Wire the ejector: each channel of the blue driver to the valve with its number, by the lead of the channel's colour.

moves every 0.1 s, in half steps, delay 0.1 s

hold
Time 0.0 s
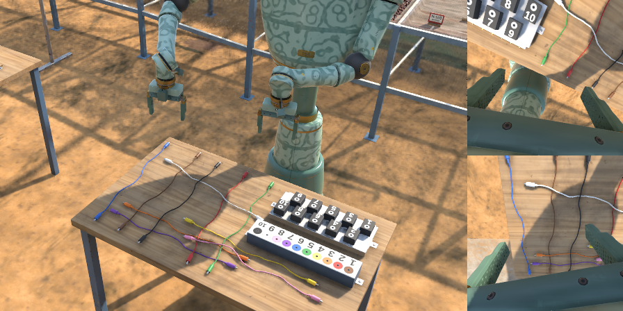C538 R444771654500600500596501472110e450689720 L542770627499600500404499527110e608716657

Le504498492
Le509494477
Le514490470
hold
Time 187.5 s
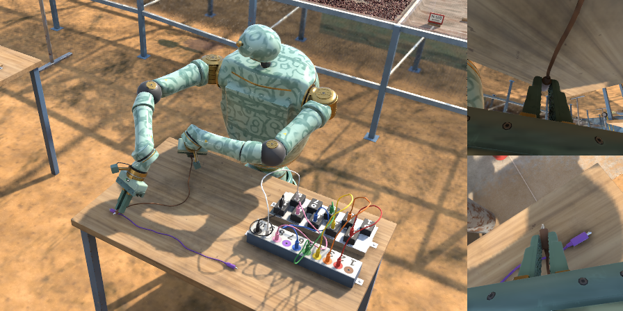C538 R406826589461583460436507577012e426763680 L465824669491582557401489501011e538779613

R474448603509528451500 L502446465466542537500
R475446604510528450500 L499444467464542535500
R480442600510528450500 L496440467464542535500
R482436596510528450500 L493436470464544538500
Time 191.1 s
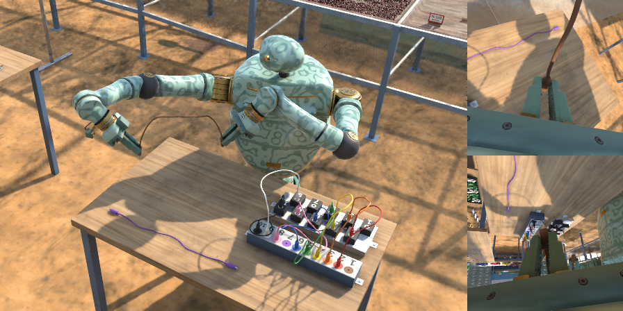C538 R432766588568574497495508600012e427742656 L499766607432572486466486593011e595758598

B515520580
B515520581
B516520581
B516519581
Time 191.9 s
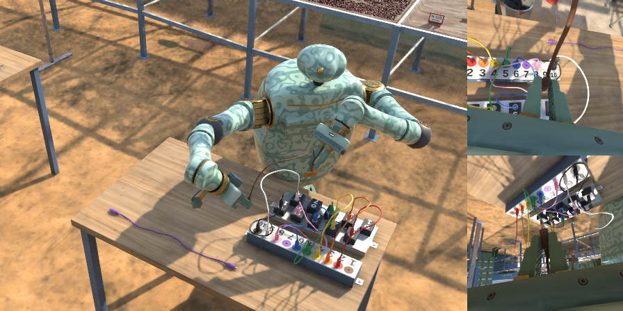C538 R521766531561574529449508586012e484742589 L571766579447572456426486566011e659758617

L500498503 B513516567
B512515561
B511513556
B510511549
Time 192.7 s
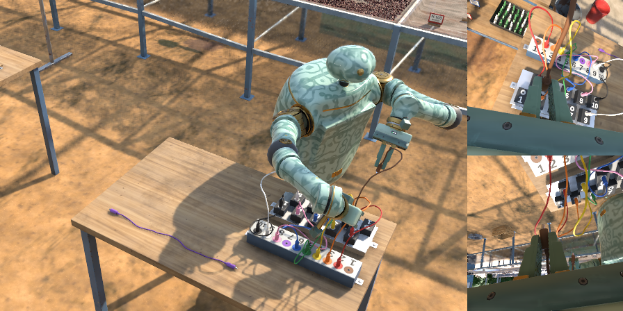C538 R589766520549574547425508565012e539742562 L622766581464572441409486539011e695758647

B503502511
hold
hold
hold
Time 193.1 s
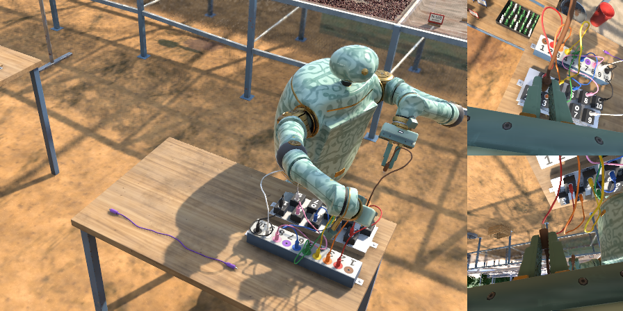C538 R595766520547574548423508563012e546742560 L626766582465572440408486537011e699758651

hold
hold
hold
hold
R488492502504504499500 L498494501495506497500
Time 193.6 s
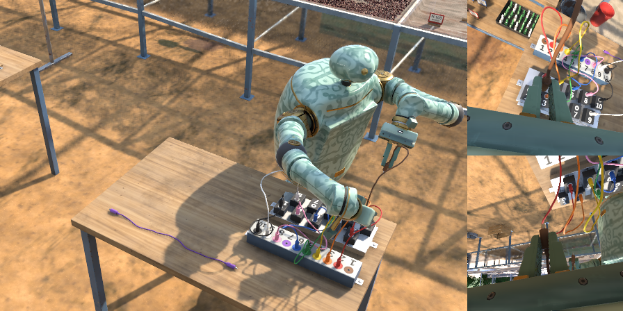C538 R595766520547574548423508563012e546742560 L626765582465572440408486537011e699758651

R479490500512508498500 L497492500488510495500
R473508496516510497500 L494510500484514493500
R474534493517510496500 L494536500481514493500
R479568491513508497500 L496572501486512496500
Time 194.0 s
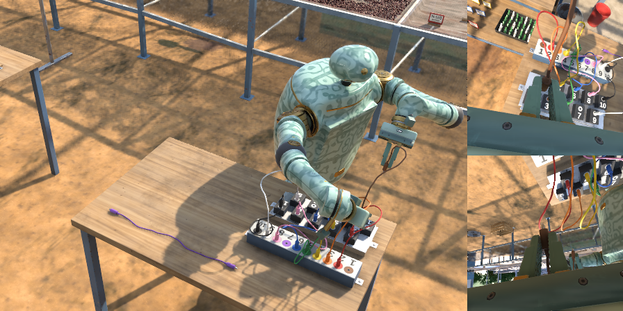C538 R591766519551570551426505567012e545743560 L625766582464569437410493544011e699761651

R488594495507504499500 L497598503493506498500
R495608497 L497610503496504498500e501594517
R496610498502502499500 L497612503e497594521
R497606500 L498608501499502498500e492586525
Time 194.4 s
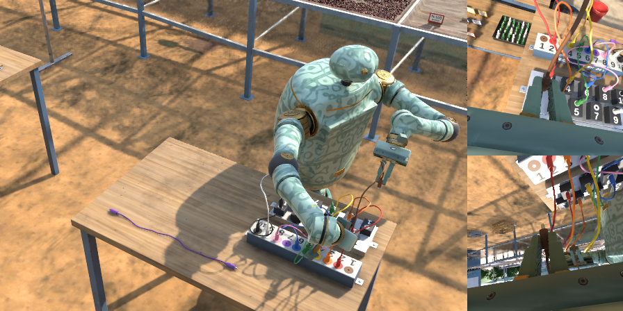C538 R588785518553565554429501570012e540754558 L625785581462565434413499549011e701780654

R501602502500502500500 L497602500
R510586512 L494584492
R521568522 L491566486499500498500
R527548529500500500500 L487546482
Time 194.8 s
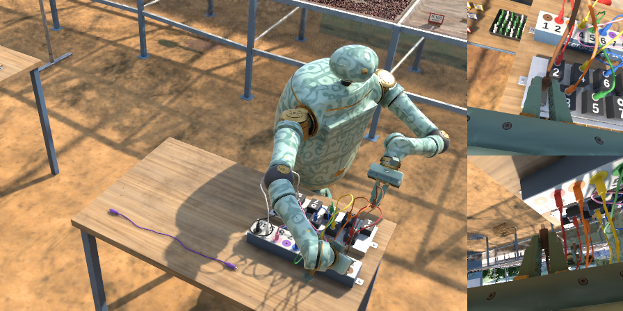C538 R589807519554564554429500571012e538764558 L624807580461564434413499550011e699796659

R530534532 L485530479
R523522528 L487520482
R517514520 L493512488
R509506511
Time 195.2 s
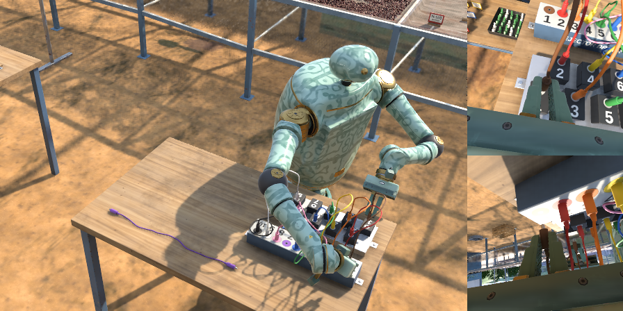C538 R595816525554564554429500571012e534768559 L621815576462565434414500550011e694801658

L500500500
hold
hold
R498500501
R501508502 L501504502
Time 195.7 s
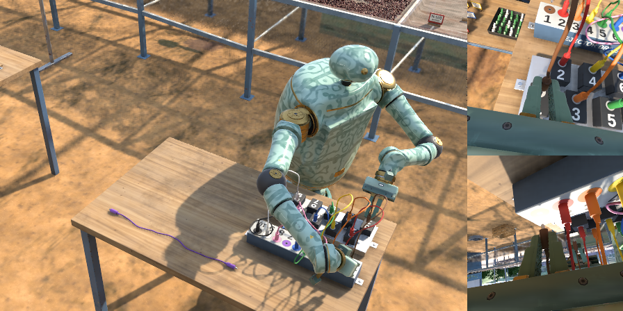C538 R596817526554564554429500571012e533768559 L621816575462564434413500550011e694801658

R503516500 L501512502
R503516500 L501514502
R501514502 L501514502
R500516503 L500516503
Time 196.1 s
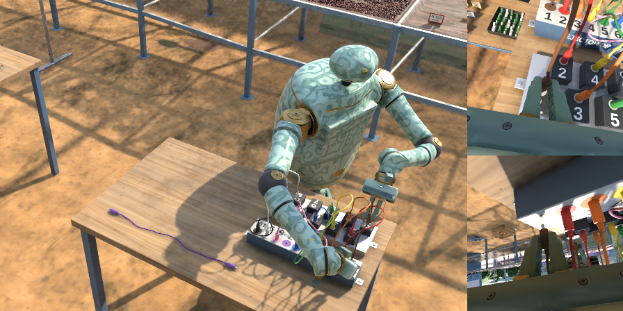C538 R597820526554564554429500571012e534769559 L621818575462564434413500550011e694802659

R498518501 L498520501
R498520501 L498522501
R500522500 L498524501
R500522500 L497526500
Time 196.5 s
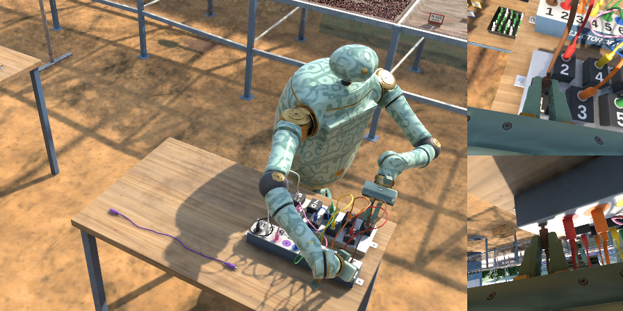C538 R597823526555564554430501571012e535771559 L621821575462564433413500550011e693805660

R500520500 L497522500
R500522500500500503500 L498524501504502499500
R500526500 L498528501
R500528500 L498530501
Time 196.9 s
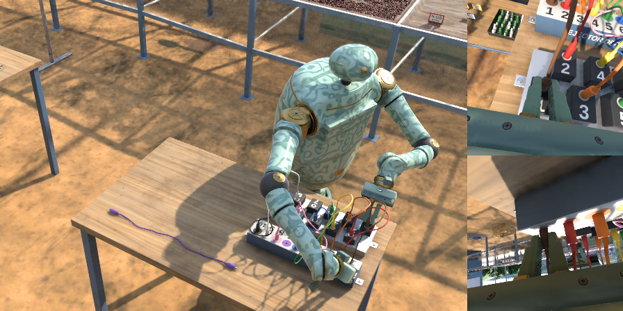C538 R597824526556563554430501571012e536772559 L621823575461562432413501550011e693806661

R500526500
R500514500 L500516500
R500502500 L500506500
R500500500 L500504500
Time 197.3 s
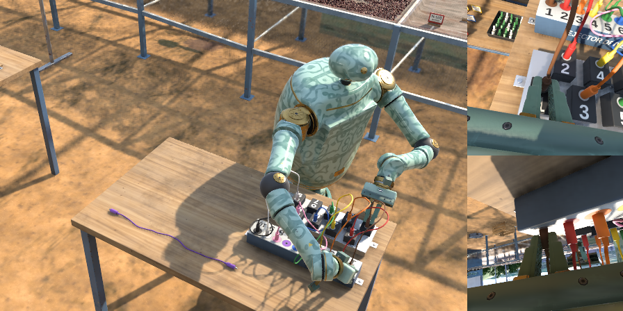C538 R597824526556562555430501571012e536772559 L621823575461562432414501550011e693806661

L498502501
hold
hold
L500500500500500500500
hold
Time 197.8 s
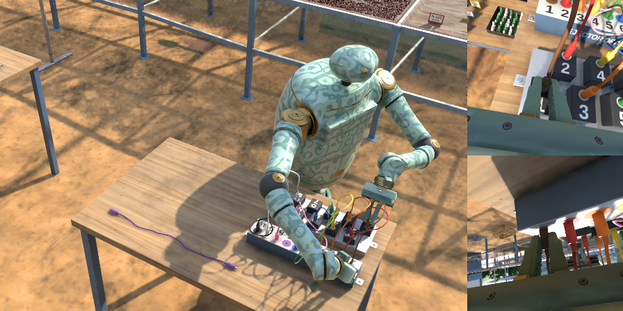C538 R597824526555564554429500571012e535771559 L621823575461564433414500550011e693805660

hold
hold
R498500501498500501510 L500500500500500500533
hold
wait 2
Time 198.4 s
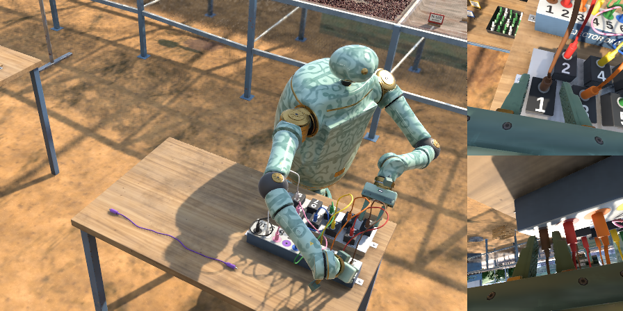C538 R597824526554564554429500571022e535771559 L621823575461564434414500551044e693805660

R499498498 L500498503
R496494495 L502496506
R488488489 L505492512502500499500
R478476480 L508484519
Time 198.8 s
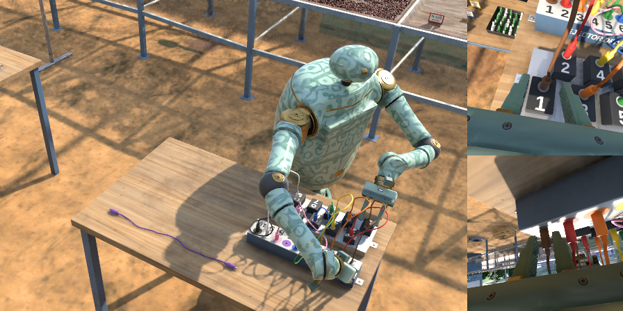C538 R596823525554565554429500571022e535771559 L622822576461564434414500551044e694805661

R470468470 L515474524
R467464467 L517462527
R474468472498500501500 L518448524502500499500
R487480482497500503500 L518428516505502496500
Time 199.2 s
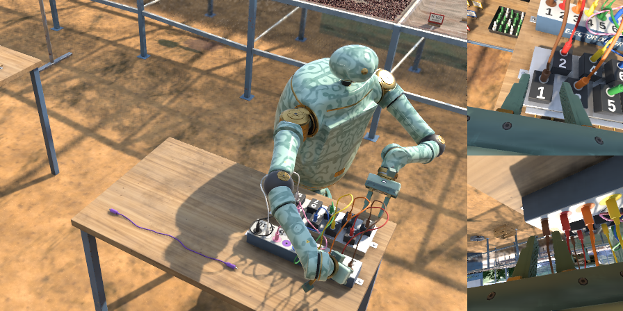C538 R590816519554565554430500571022e539769558 L625815581462564434414500550044e698802662

R498490491495500504500 L518412509506502495500
R506496498494500508500 L518400503505502493500
R510498502492500506500 L517392501506504492500
R513498503492498506500 L518388500506504492500
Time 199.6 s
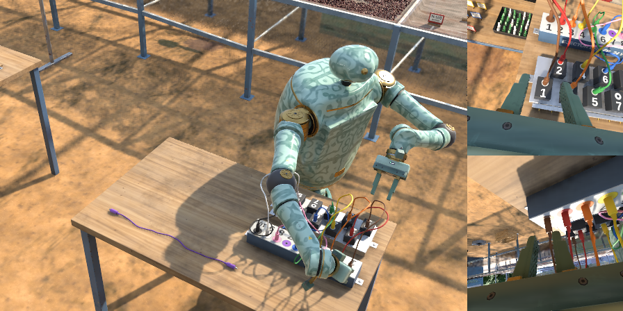C538 R590814517551569551430500571022e541767558 L629796583463568437415502552044e703787658

R513498503492500506500 L518392500508504494500
R513498503492500506500 L518398500508504494500
R510498502494500505500 L514410501505502493500
R507498502495500504500 L510434502503502495500
